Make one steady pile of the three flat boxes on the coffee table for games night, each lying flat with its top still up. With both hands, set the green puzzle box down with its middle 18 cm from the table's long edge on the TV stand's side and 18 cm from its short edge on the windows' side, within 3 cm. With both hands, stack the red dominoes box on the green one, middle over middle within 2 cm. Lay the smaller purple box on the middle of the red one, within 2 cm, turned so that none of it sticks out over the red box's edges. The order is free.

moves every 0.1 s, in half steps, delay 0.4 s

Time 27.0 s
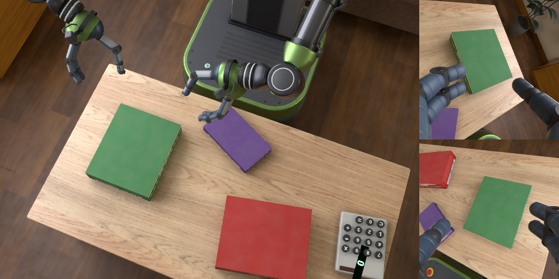C569 R425753387519575436403525500092t500445645i512554646m488554646e457676472 L480755366430569482439456566054t500536645i512465646m488465646e570677428

L467488484506494499500
R498494493
hold
hold
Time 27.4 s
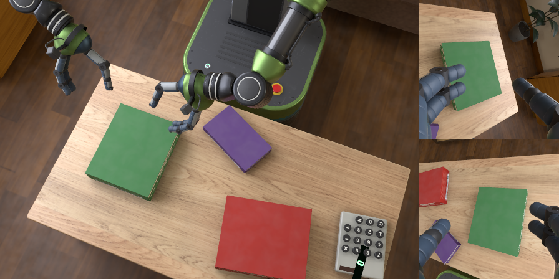C569 R421751378518576438406533513092t500445645i512554646m488554646e452673466 L466751359432572483435451558054t500536645i512465646m488465646e559672417

hold
hold
hold
R503498502
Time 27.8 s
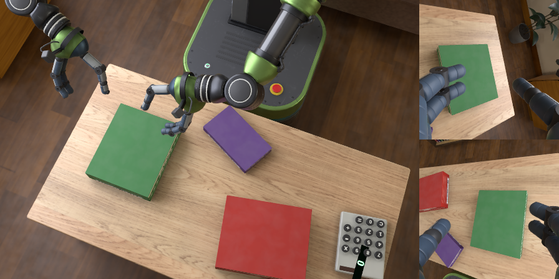C569 R421750378518576438407533514092t500445645i512554646m488554646e451672466 L465751359433572483434451557054t500536645i512465646m488465646e557671416

L504496501
hold
hold
hold
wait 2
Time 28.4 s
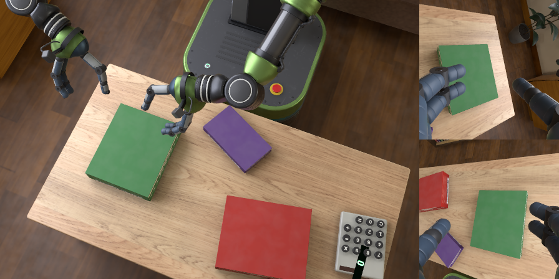C569 R421750378518576438407533514092t500445645i512554646m488554646e452673466 L465751359433572483434451557054t500536645i512465646m488465646e558671416

R502496501
Re505512504 Le503512505
Re508520506 Le507522508
Re511528509 Le510530513
Re511532509 L502494501e512534514
Re513534510 Le512538517
Re513540510 Le512544517
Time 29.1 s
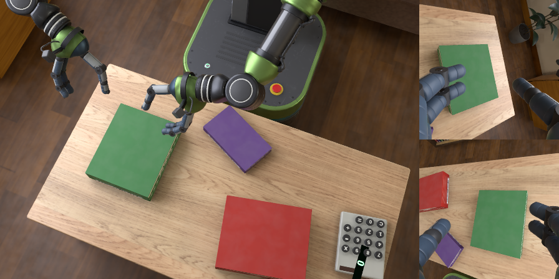C569 R421750378518576438407533514092t500445645i512554646m488554646e452674466 L465751359433572483434451557054t500536645i512465646m488465646e558673417

R502496501e513546510 Le512548517
Re513550510 Le512552517
Re514554511 Le512554517
Re513556510 Le512558514
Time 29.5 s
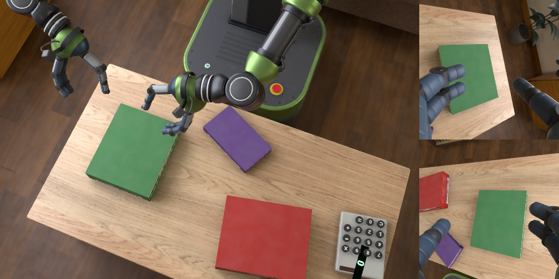C569 R421750378518576438407533514092t500445645i512554646m488554646e454680468 L465750359433572483434451557054t500536645i512465646m488465646e561679420

Re511558509 Le512560514
Re509558507 Le510560513
Re509558507 Le508558512
Re508556506 Le507558511
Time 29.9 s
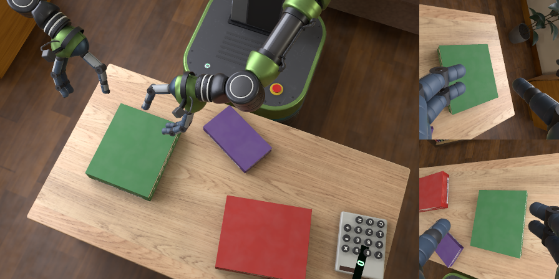C569 R421750378518576438407533514092t500445645i512554646m488554646e457689470 L465750359433572483434451557054t500536645i512465646m488465646e563688424

Re506556505 Le507558508
Re505556504 Le505558507
Re503556502 Le503556505
Re502554501 Le503556505
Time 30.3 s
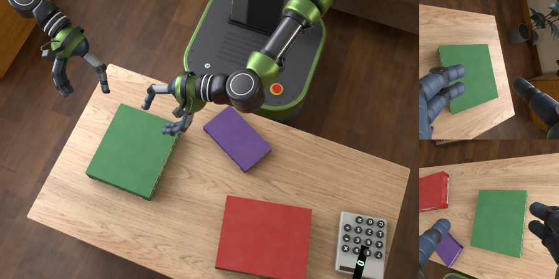C569 R421750378517576438407533514092t500445645i512554646m488554646e458698472 L465750359433572483434451557054t500536645i512465646m488465646e565698426

R502498501500500500500e502554501 Le503554502
Re500554500 Le502554501
Re498554499 Le500554500
Re497554498 Le500554500
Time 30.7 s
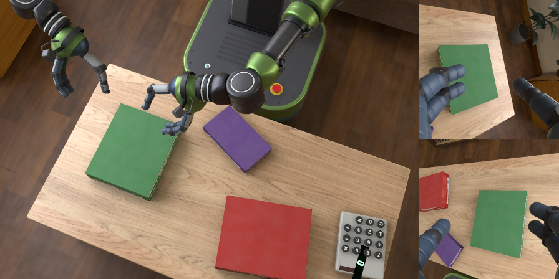C569 R421750378517576438407533514092t500445645i512554646m488554646e459708473 L465750359433572483434451557054t500536645i512465646m488465646e566708428

Re497554498 L502500501e498554499
R502500501e495550496 Le498550496
Re495542496 Le498542496
Re495534496 Le498534496
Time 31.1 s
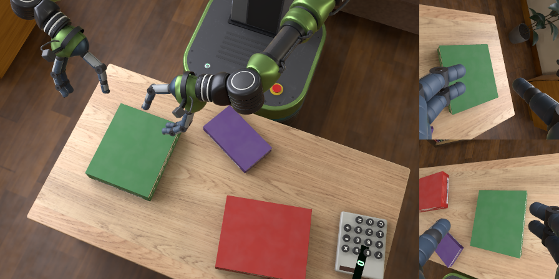C569 R421750378517576438407533514092t500445645i512554646m488554646e459717473 L465750359433572483434451557054t500536645i512465646m488465646e566717428

Re495528496 Le498528496
hold
Re497518498 Le498518496
R502500501
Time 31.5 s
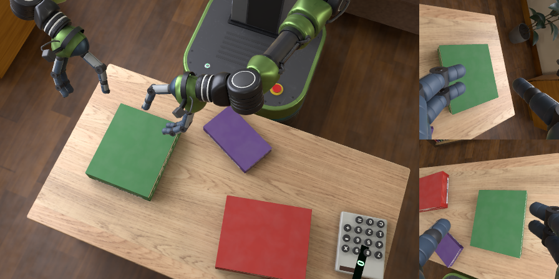C569 R421750378517576438407533514092t500445645i512554646m488554646e459724472 L465750359433572483434451557054t500536645i512465646m488465646e566725428

hold
hold
hold
hold
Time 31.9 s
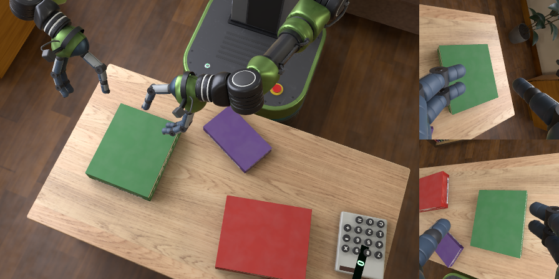C569 R421750378517576438407533514092t500445645i512554646m488554646e458728472 L465750359433572483434451557054t500536645i512465646m488465646e566728428

R503502500e498506499 L502504501e498506499
R503510500e498514499 L502512501e498514499
R500522500e498526499 L502524501e498524499
R500534500e498536499 L502534501e498536499
R500548500e500546500 L502546501e498546499
R502558501e500552500 L502558501e498552499
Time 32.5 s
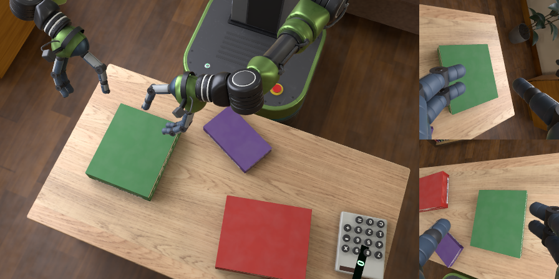C569 R421751378518576438407533514092t500445645i512554646m488554646e458729472 L465751359432572483434451557054t500536645i512465646m488465646e566729428

R502562501e502554501 L502564501e498554499
R502562501e502554501 L502562501e498554499
R502558501e500554500 L502558501e498554499
R502554501e500554500 L502554501e498554499
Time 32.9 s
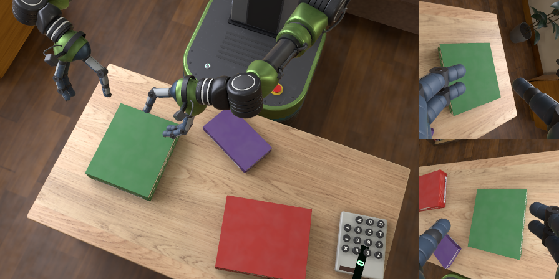C569 R421758378517576438407533514092t500445645i512554646m488554646e458736472 L465758359432572483434451557054t500536645i512465646m488465646e566736428

R502550501e500554500 L502552501e498554499
R502550501e500554500 L502552501e498554499
R502552501e500554500 L502552501e498554499
R502552501e500554500 L502552501e498554499
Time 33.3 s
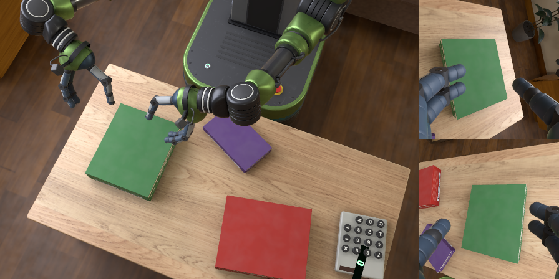C569 R421767378518576438407533514092t500445645i512554646m488554646e458745472 L465767359432572483434451557054t500536645i512465646m488465646e566745428

R502552501e500554500 L502552501e498554499
R502554501e500554500 L500554500e498554499
R502554501e500554500 L500554500e498554499
R502554501e500554500 L500554500e498554499
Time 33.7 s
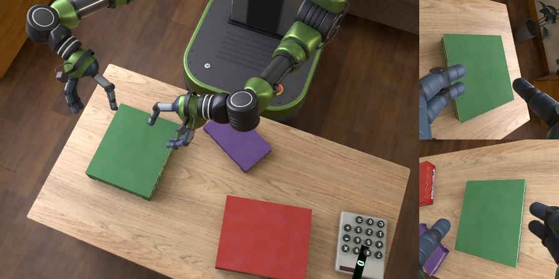C569 R421777378517576438407533514092t500445645i512554646m488554646e458754472 L465778359432572483434451557054t500536645i512465646m488465646e566754428

R500552500e498554499 L502552501e498554499
R500550500e498554499 L502550501e498554499
R500550500e498554499 L503550500e498554499
R502552501e500554500 L503552500e498554499
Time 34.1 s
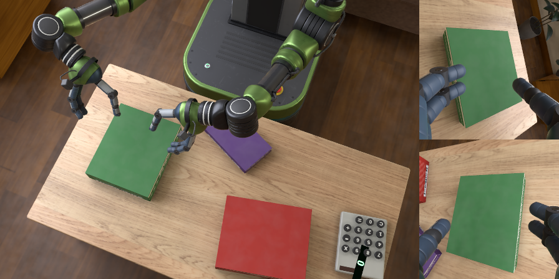C569 R421787378518576438407533514092t500445645i512554646m488554646e459763472 L465787359432572483434451557054t500536645i512465646m488465646e566763428

R502552501e500554500 L502552501e498554499
R502550501e500554500 L502552501e500554500
R502546501e498554499 L502548501e498554499
R502536501e498552499 L502538501e498550499
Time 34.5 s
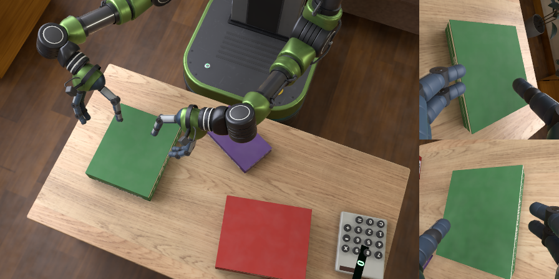C569 R421796378518576438407533514092t500445645i512554646m488554646e458772472 L465796359432572483434451557054t500536645i512465646m488465646e566772428

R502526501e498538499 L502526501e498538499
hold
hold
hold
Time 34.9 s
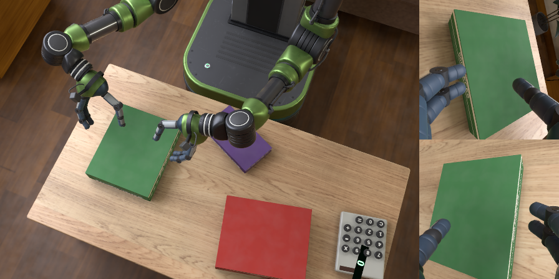C569 R421804378517576438407533514092t500445645i512554646m488554646e458781472 L465804359432572483434451557054t500536645i512465646m488465646e566781428

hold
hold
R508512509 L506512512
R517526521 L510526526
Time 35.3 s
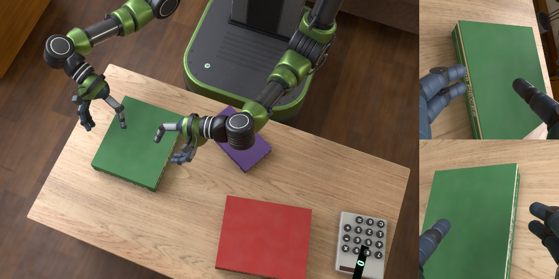C569 R421805378517576438407533514092t500445645i512554646m488554646e458783472 L465805359432572483434451557054t500536645i512465646m488465646e566784428

R527546540 L515546545
R535558549 L518556558499500502500
R541560548 L514562562
R544554541 L508556557
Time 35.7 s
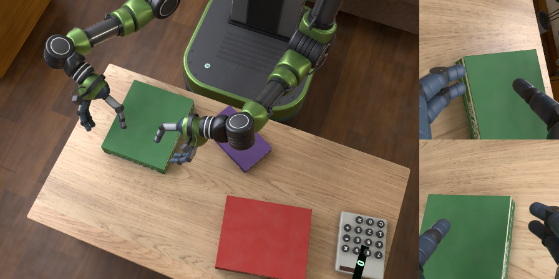C569 R422807379518576438407533514092t500445645i512554646m488554646e459784473 L466807361433572483434451557054t500536645i512465646m488465646e567784429

R543538524 L493540543
R538524510 L483524530
R534510496 L474510520
R529502492 L473502514
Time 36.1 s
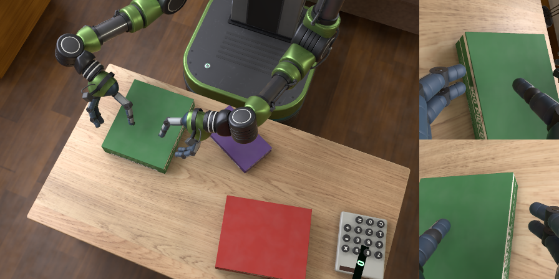C569 R428817387517576438407533514092t500445645i512554646m488554646e467786480 L468817370432571483434451557054t500536645i512465646m488465646e572786437

R521500493
L488498506
R507500498500498500500i500494501m500494501
Ri500492501m500492501 Li500505500m500505500
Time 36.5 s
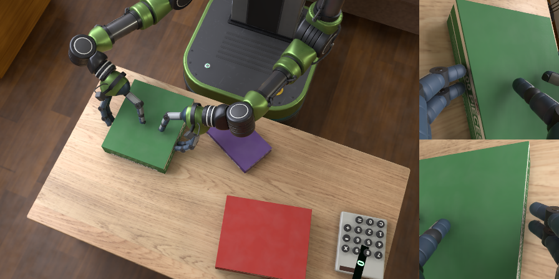C569 R434820387517576438407533514094t500445645i512556646m488556646e471787483 L465820374432571482434451557056t500536645i512463646m488463646e572787438

Ri500491501m500491501 Li500506500m500506500
Ri500489502m500489502 Li500507500m500507500
R493498502t500497500i500493502m500492502 L507500498t500504500i500504500m500504500
R473496512i500492502 L529498490
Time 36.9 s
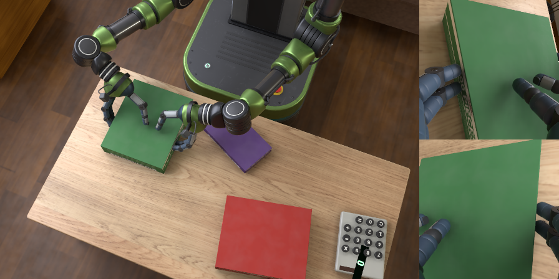C569 R435820387516577438406532514097t500445645i512559645m488559645e472787483 L464820374433572482433452557059t500536645i512460646m488460646e572787438

R467496522t500503500i500494501m500494501 L541498494t500496500i500503500m500503500
R477496533t500510501i500494501m500494501 L541496507t500491499i500503500m500503500
R499498540t500517500i500492500m500492500 L528498530t500491499i500503500m500503500
R519500543500502500500t500498500i500501500m500501500 L513500544t500502500i500501500m500501500
R530502537i500504499m500504499 L502500545
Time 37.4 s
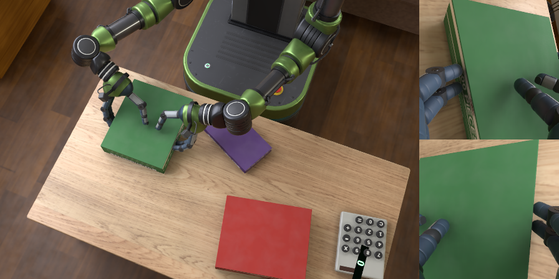C569 R431819388517576438406532514093t500443646i512553647m488553647e470787482 L467820373432572482434451557058t500539645i512463646m488463646e573787439

R532502521 L490502535
R529502505 L481502523
R528502494 L475502516
R523500493 L478500511
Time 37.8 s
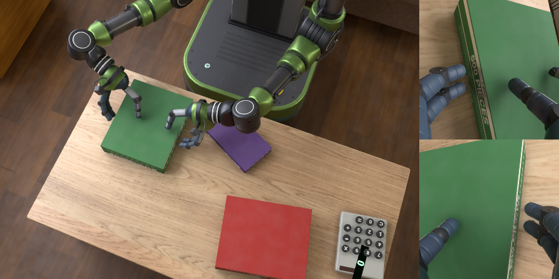C569 R432819394517576438406532514081t500452646i512550647m488550647e474788486 L471820378432571483434451557051t500533645i512465646m488465646e577788444

L487498507
Ri500496501m500496501
Ri500493501m500493501 Li500505500m500505500
R506500499i500492502m500491502 Li500506500
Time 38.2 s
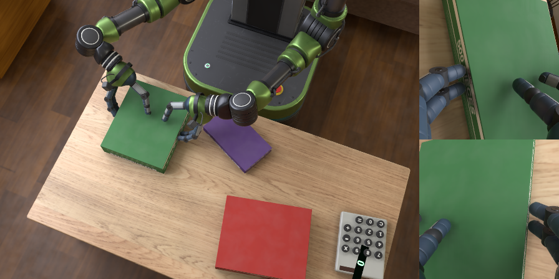C569 R437820395516577438406532515095t500445646i512557646m488557646e477788488 L468820382432572482434451557057t500537645i512462646m488462646e577788444

Ri500490502m500490502 Li500507500m500507500
R504498498i500489502m500489502 L496500502i500508500
R502490494i500488501m500488501 L494490498m500508500
R498480486i500488501m500487501 L487480490i500509500m500509500
R486470466i500487501m500487501 L475470470i500509500
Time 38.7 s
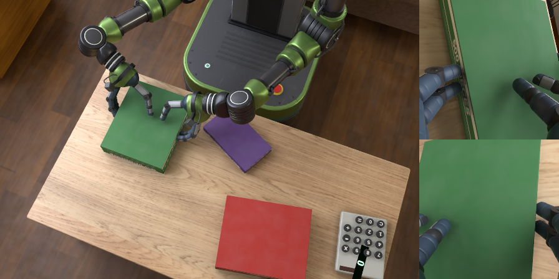C569 R437819395516577438406532515097t500445646i512559646m488559646e477788489 L467820382433572482433452557059t500537645i512460646m488461646e577788444

R472466445i500487501m500486501 L460464448i500511500m500510500
R456466421i500486501 L446464424i500512500m500512500
R446468404i500486501m500485501 L434466406i500513499
R440470393i500485501 L427468399i500514499m500513499
R438474389i500485501m500484502 L424472393i500514499m500513499
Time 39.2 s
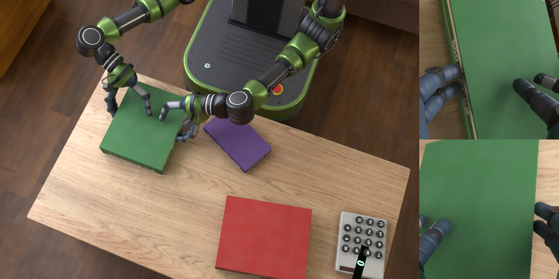C569 R435816391516577438406532515095t500445646i512557646m488558646e473787485 L465816378433572482433452557059t500537645i512460647m488460647e573787440

R438486389i500484501 L424482393i500515498m500514498
R439498390i500484501m500483502 L426494394i500515498m500514498
R446508398i500483501m500483501 L432506405i500515498m500514498
R455514413m500482501 L440512419i500515498m500514498
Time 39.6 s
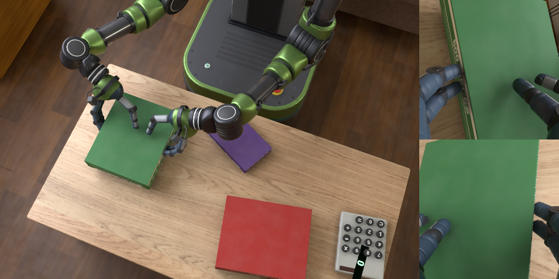C569 R424812375516577438406532515095t500445646i512557646m488557646e460784472 L454812362433572482433452557058t500537645i512461647m488461647e561783426

R468514431i500483501 L452512439m500514498
R480512448i500483501m500482501 L462508454i500515498m500514498
R492506468 L476502476500504503500m500514498
Ri500483500m500482500 Lm500514498
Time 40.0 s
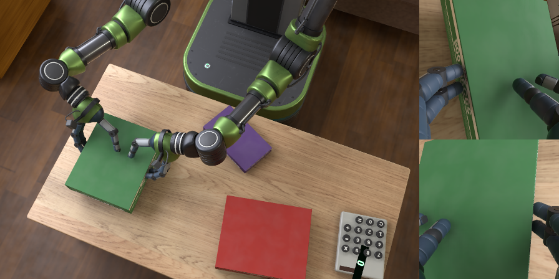C569 R414812360516577438406532515094t500445646i512556646m488556647e447776458 L444813347433572482433452557057t500537645i512462647m488463647e549773410

Ri500483500m500482500 Li500515497m500515498
Ri500483500m500482500
hold
Li500514498
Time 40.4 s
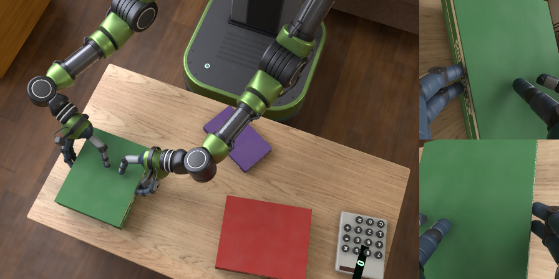C569 R409815352516577438406532516093t500445646i512555647m488555647e443771452 L439815339433572483433452557056t500537645i512463647m488464647e543766403

R514500496 L489496507
R512510494 L491508505500502503500m500513498
R512524494 L489520504
R511528493i500484501 L489524504
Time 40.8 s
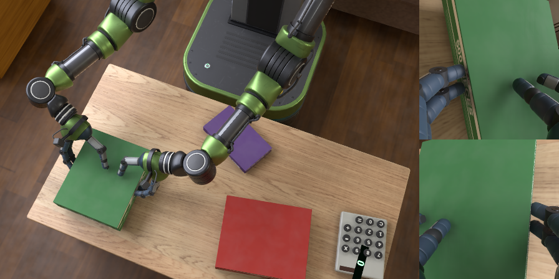C569 R408815352515577438406531516091t500445646i512553646m488554646e443771452 L439815338433572483433452557054t500537645i512465646m488465647e543766403

R512524494 L491520505
R512514494 L489510507
hold
L491496508500502503500i500513499
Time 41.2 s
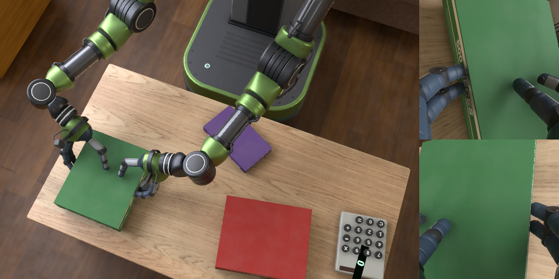C569 R408819352515577438406531516091t500445646i512553646m488554646e442771451 L439819338433572483433452557054t500537645i512465646m488465646e542765402

Lm500512499
Li500512499m500511499
Li500512499
R503498500t500497499i500488501m500487501 L502496504t500503500i500508499m500507499
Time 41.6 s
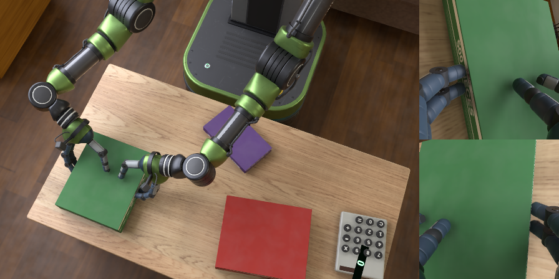C569 R408820351515577438406531516091t500445646i512554647m488554646e442770451 L439820338433572482433452557054t500537645i512466646m488466646e542764401

R485498509t500497500i500488502 L518496497i500507500
R472488513i500489502m500488502 L533488491i500506500m500506500
R465472515i500493501m500492501 L538472487i500505500m500504500
R474444510i500499500m500498501 L538446487i500498500m500497500
R492418504i500510499m500510499 L537418489500498500500i500492500m500492500
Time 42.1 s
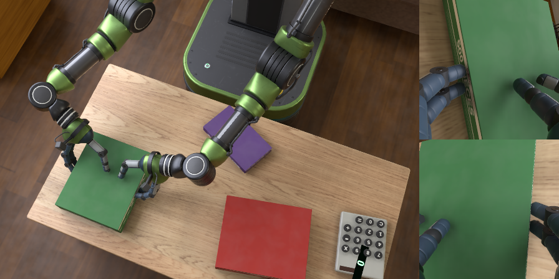C569 R407820352516577438406531515091t500443645i512551647m488551647e441770451 L440820338433572482433452557055t500538645i512466646m488466646e542765402

R529412490499498502500t500496500i500515499m500516499 L554412484498496499500t500504500i500488500m500488500
R570428474498496503500t500488500i500522499m500523499 L585428473500494497500t500506500i500488500m500489500
R606458460496494502500t500487500i500518499m500519499 L616458464500492497500
R627480450495494503500i500512499m500512499 L632480460500492497500
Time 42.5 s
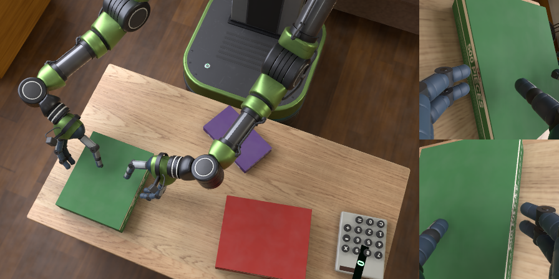C569 R403811353517576438406532515090t500442646i512549648m488548648e439769451 L446811335432572483434451557056t500539645i512466647m488465646e547768403

R632494447495494503500 L639494457500492497500
R634498448495494503500 L639498457498492496500
R634500448496494502500 L640500456498490496500
R634502448496494502500 L639502457498490496500
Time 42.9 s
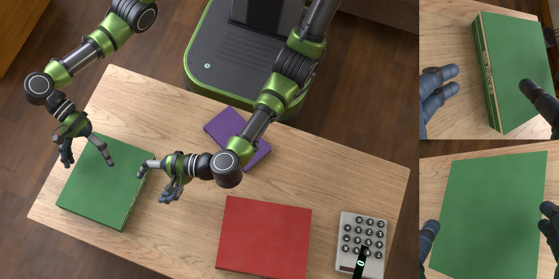C569 R419804346517576437406531511124t500429646i512570647m488570647e446772451 L465804329434573479431453554071t500545645i512456647m488457646e556773406

R634502448496494502500 L639502457500490497500
R634502448493494502500 L637502456500492497500
R634500448493494502500 L637500456500492497500
R634502448495494503500 L637500456499492494500
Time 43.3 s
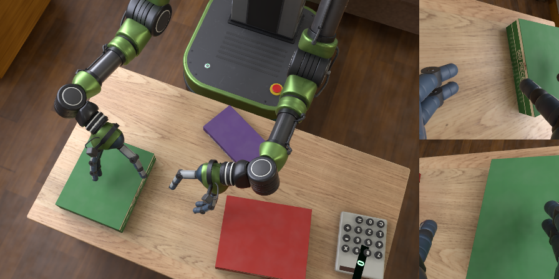C569 R441804337518575436405529508125t500428646i512571647m488570647e455775450 L488804321437574475427455551071t500545645i512456646m488456646e565776407

R634500448496494502500 L639500457499492494500
R634500448496494502500 L639500457499490494500
R632500447496494502500 L639500457498490496500
R631500448495494503500 L637500456498490496500
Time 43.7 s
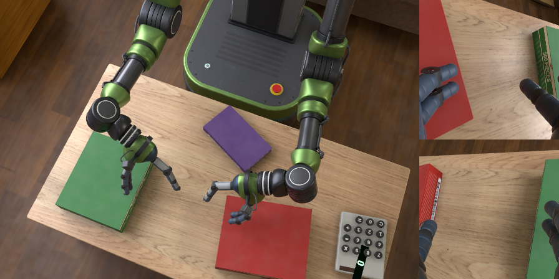C569 R461805329519573435404528504125t500428646i512571647m488570647e463776447 L508804315439574472424456548071t500545645i512456646m488456646e573777406

R630500450495494503500 L636500455498492496500
R627500450493496502500 L633500458499492494500
R615500456496496502500 L620500462498492496500
R600500462496496502500 L603498470500492497500
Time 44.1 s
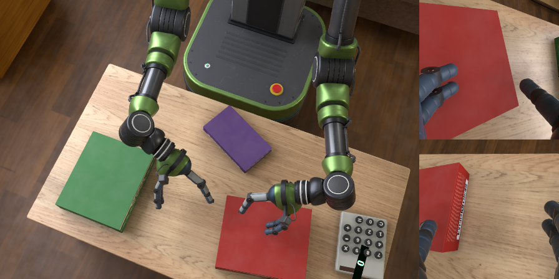C569 R483805320520572434404526500125t500428646i512571647m488570647e470774442 L531805307442575469421458544071t500545645i512456646m488456646e580776403

R579500471 L581498475500494497500
R557498479497498500500 L559498483
R536498487497498500500 L537498489500498497500
hold
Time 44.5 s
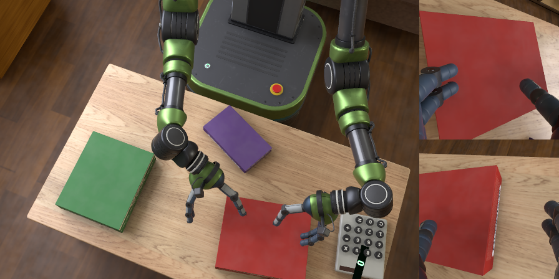C569 R503806311520571433403525497125t500428646i512571647m488570647e477770435 L552805300445576466418459541071t500545645i512456646m488456646e588772398

hold
R502498501 L502498501
hold
hold
